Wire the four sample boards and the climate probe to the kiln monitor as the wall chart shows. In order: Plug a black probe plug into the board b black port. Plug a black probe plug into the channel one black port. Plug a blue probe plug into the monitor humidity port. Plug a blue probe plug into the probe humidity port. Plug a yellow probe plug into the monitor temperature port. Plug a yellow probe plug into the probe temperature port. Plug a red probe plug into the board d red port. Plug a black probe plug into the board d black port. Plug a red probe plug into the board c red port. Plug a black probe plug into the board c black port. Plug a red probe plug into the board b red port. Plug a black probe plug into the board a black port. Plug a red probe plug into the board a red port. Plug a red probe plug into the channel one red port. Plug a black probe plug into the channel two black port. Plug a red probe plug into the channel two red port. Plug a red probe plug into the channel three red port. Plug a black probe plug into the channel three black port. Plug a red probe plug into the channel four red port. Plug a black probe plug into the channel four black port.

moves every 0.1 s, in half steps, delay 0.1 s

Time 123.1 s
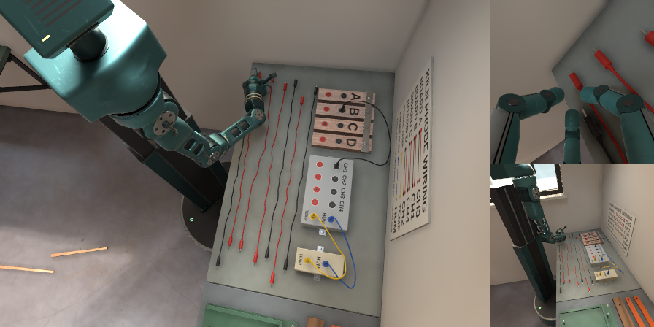C569 R469797452504563577503577437023t500480652i517510653m483510652e431739354

R502506504
R500502500500502500500
hold
R500500500
R500500503
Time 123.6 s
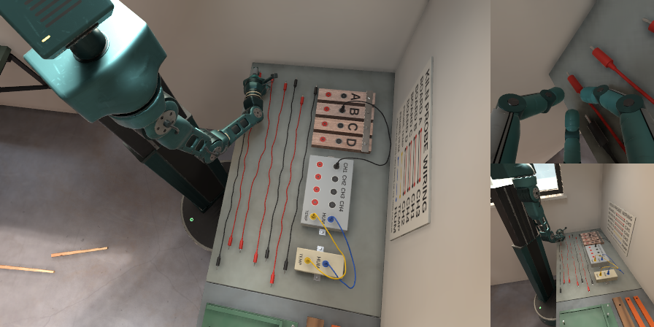C569 R469799455504564576496577436023t500480652i517510653m483510652e433739356

R502504514
R503508527
R504518532500502500500
R504526532
R502530521
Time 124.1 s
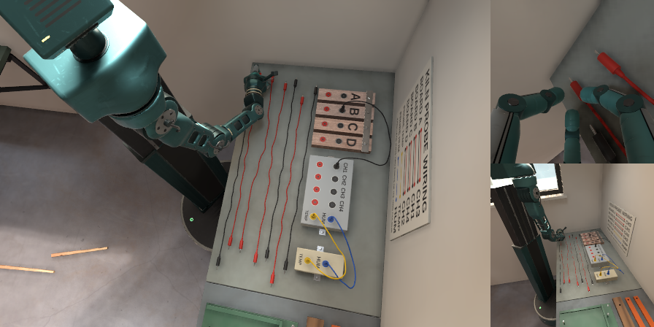C569 R470802459505564577496577436023t500480652i517510653m483510652e436737362

R501528508
R499516502
R498508499
hold
hold
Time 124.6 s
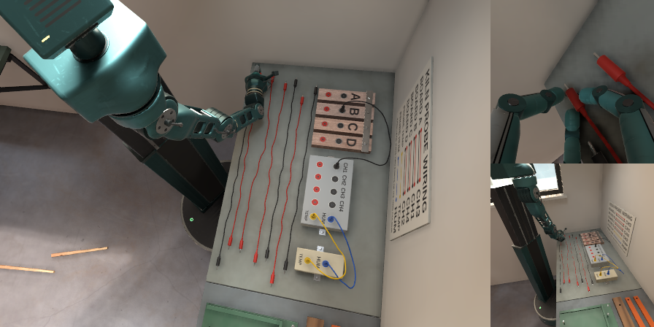C569 R470806462505564577496577436021t500480652i516509652m484509652e442733372

Rt500510500i491495500m509495500
Rt500511500i483490491m517490491
Rt500509500i486492492m514492492
Ri489495493m511495493
Ri489495494m511495494
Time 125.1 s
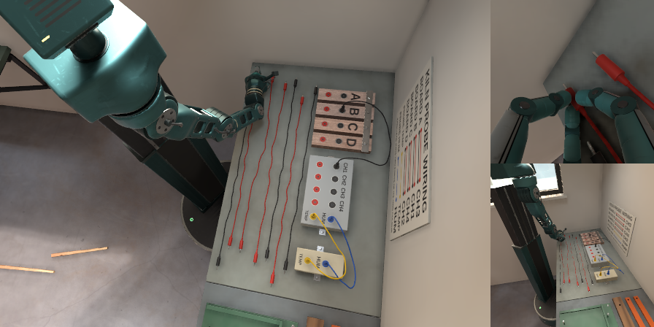C569 R470807462505564577496577436008t500490653i512507651m488507651e442733372

Ri489495494m511496494
Rt500502499i489495494m511496494
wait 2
Rt500512493i487493493m512493493
Rt500524484i474485480m526485480
Rt500530477i463479465m536479466
Rt500524482
Rt500522482i465480467m534480468
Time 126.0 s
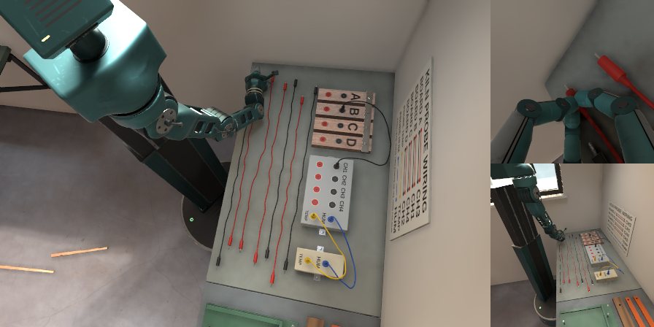C569 R471806463505564577496577436000t500500647i511506651m490506650e442733372

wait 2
Rt500495503
Rt500492505
Rt500489506
Rt500496502
Rt500502498
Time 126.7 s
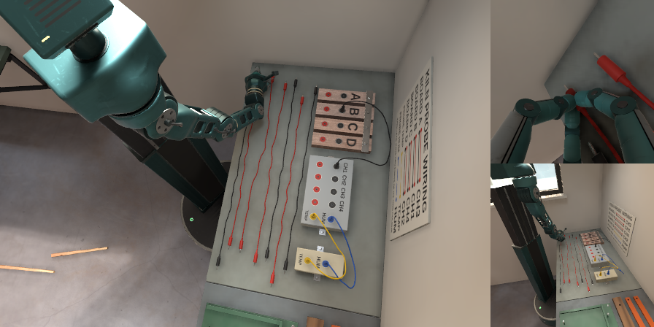C569 R470806463505564577496577436003t500494651i510506651m490506650e442733372

Rt500505497
hold
hold
hold
R500490497
R500476497
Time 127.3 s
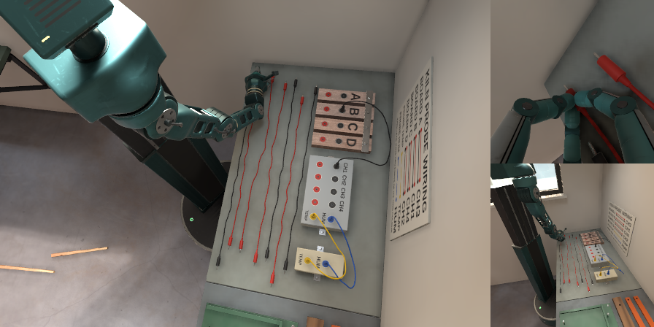C569 R470806463505564577496577436003t500495650i510506651m490506650e442733372

R505466496500490497500
R512468489498478496500
R536470474493470495500
R555472456485466494500
R574474437473468493500
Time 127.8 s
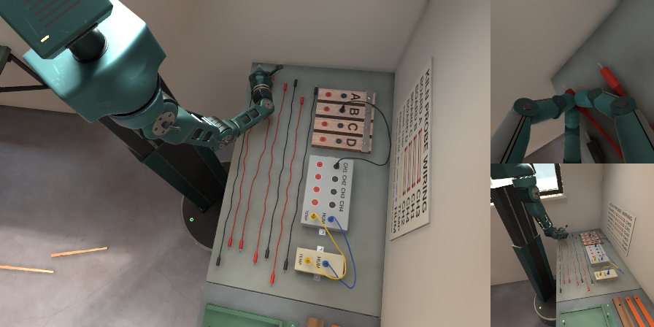C569 R475798458494567574509574433002t500495650i510506650m490506650e441735365

R585478420464470492500t500506497
R587478410458474490500t500509496
R585476406452476488500t500511494
R583474406446480487500t500513493
R581472408443484487500t500514491
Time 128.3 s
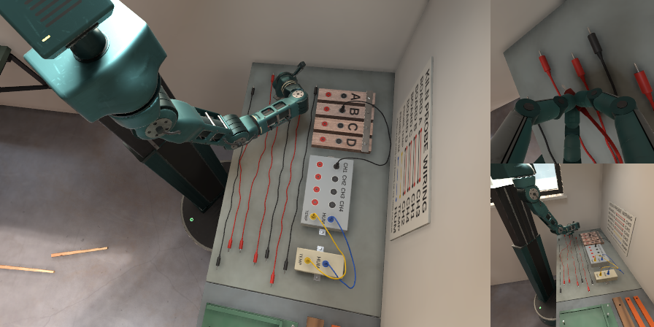C569 R497793435487590542534544417002t500496650i510506650m490506650e455732363

R579470409442488486500t500515490
R575470406441492483500
R571474406439496482500
R567480405441498480500
R557490408442498479500
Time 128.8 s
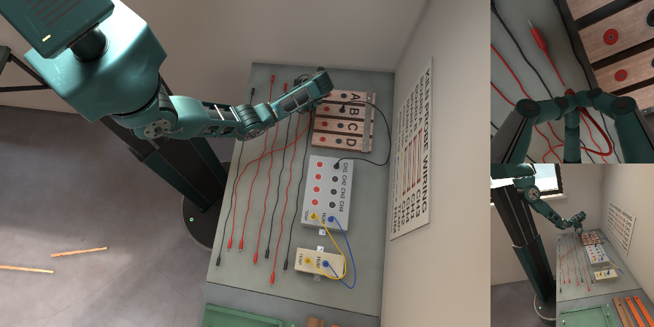C569 R518786408500599489542490410001t500497649i510506651m490506650e467724367

R547504416441498476500
R534518434443492473500
R523528450448486473500
R510528472462486478500
R503522492475486483500
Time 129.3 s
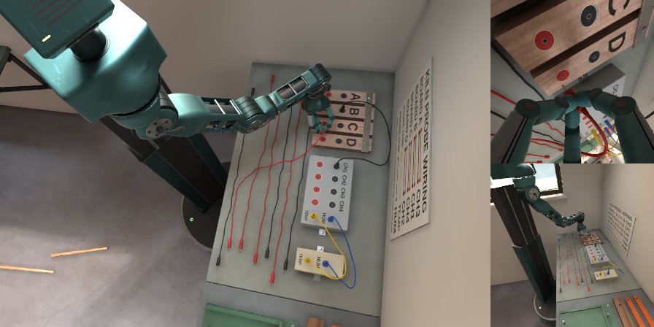C569 R529789387523580444538440430001t500498649i510506651m490506650e468721372

hold
R499504502497496498500
hold
hold
hold
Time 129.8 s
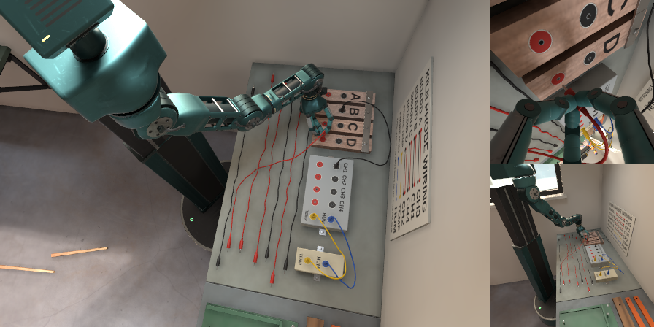C569 R530791387530574439538432437001t500498649i510506651m490506650e466722374

hold
hold
R498506499498500499500
R498514499497500498500
R500514500
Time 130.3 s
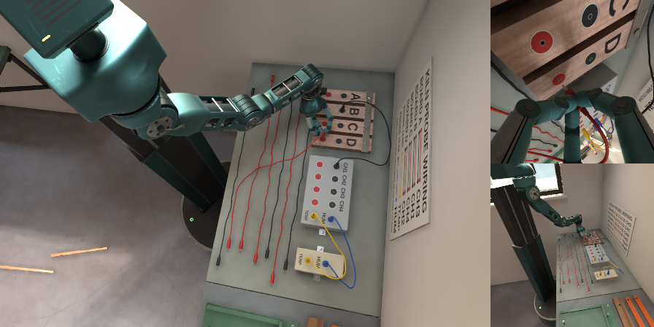C569 R529792387530573439538432437001t500498649i510506651m490506650e466722374

R500512500
R500514500
R500516500
R500510500
R497506500
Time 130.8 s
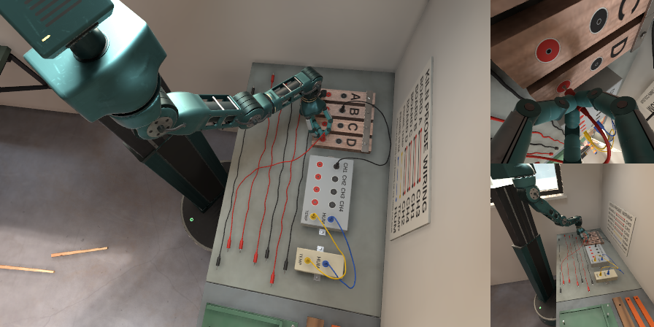C569 R529795386531572438537431438001t500498649i510506651m490506650e467720375

hold
hold
hold
R498514499
R498522499
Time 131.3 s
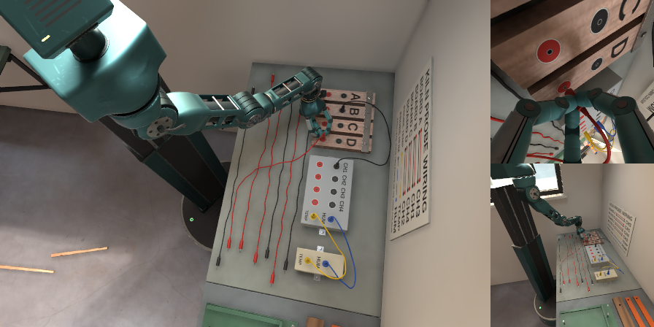C569 R529796387531572438537431438001t500498649i510506651m490506650e467720375

R498522499
R498522499
R498520499
hold
R498514499
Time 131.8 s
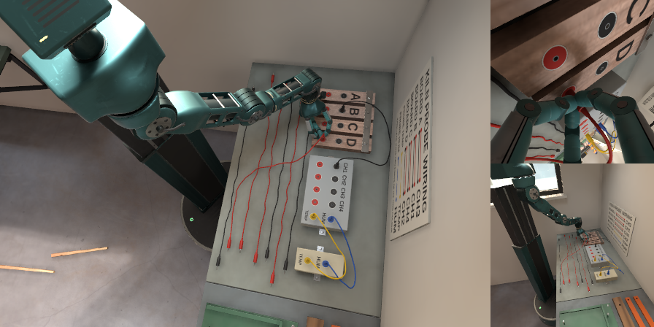C569 R529798387531572438537430438001t500498649i510506651m490506650e469718377

hold
hold
R498508499t500499500i480488486m519489486
R498502499t500499500i499500500m501500500
Ri501500500m499500500
R498502499t500500499i502501500m499501500
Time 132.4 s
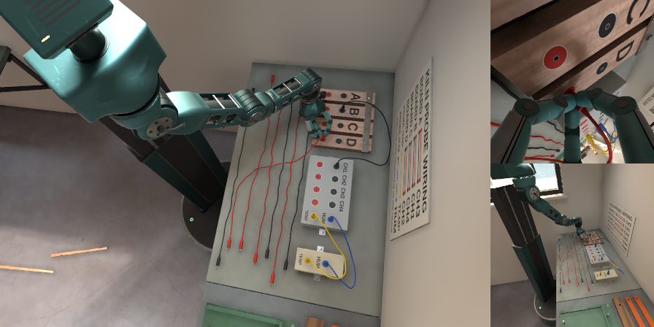C569 R529798387531572438537431438003t500496650i511506651m489506650e468719376

R500500497t500499500i502501500m498501500
R500498497t500498500i502501500m498501500
R498492503t500489502i506504501m493504501
R496484509t500488502i508504501m493504501
R492472519t500489502m496503501
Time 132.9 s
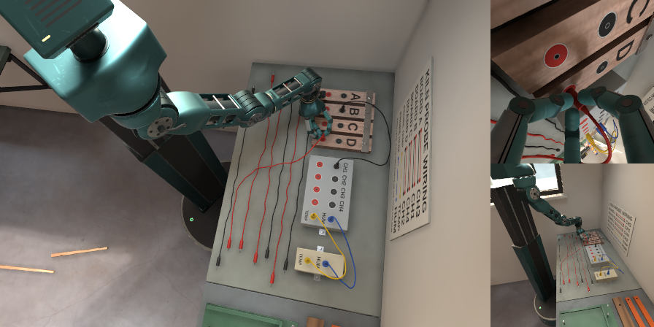C569 R529797387531573438538431438015t500489650i516509651m484509651e468720376

R487462525i501501501m499500501
R484452530t500497501i498499501m502499501
R481446533502502501500
R484464526518506505500i498499500
R486490517536510508500
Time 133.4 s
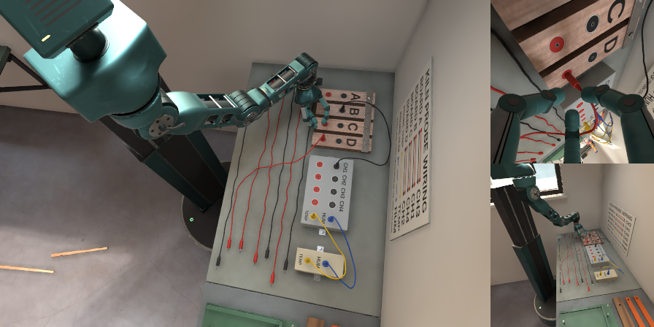C569 R525786395530574440538433436023t500481652i518510653m483510652e464722377

R475510519548512512500
R461518529557510513500
R446522538560506512500
R433524546561504514500
R424526549561504514500
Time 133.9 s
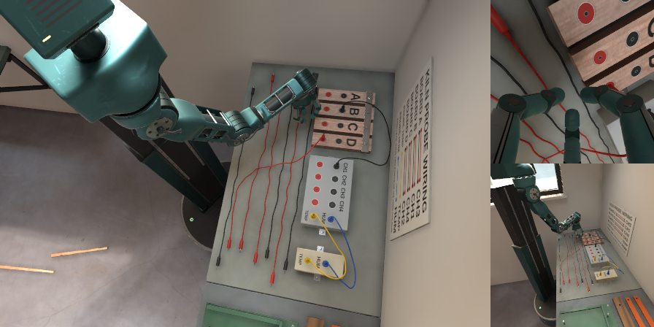C569 R514790404516597481537476410022t500481652i517510653m483510652e457730365

R417528552561506514500
R413526551560508512500
R407522552560512512500
R402518553561516514500
R396516554558518514500
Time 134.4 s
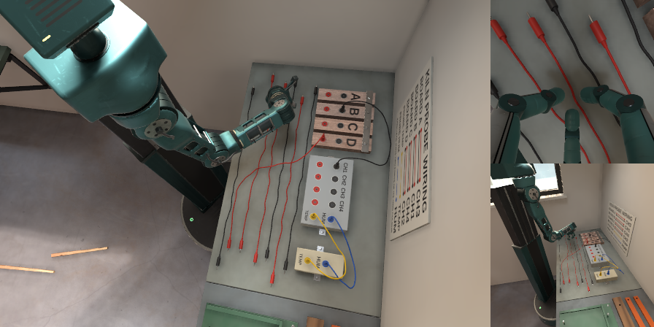C569 R490796420505593535529533410022t500481652i517510653m483510652e438738352

R394514553556520515500
R396510551552522517500
R414510542542526517500
R437514531532528517500
R463516518520524514500
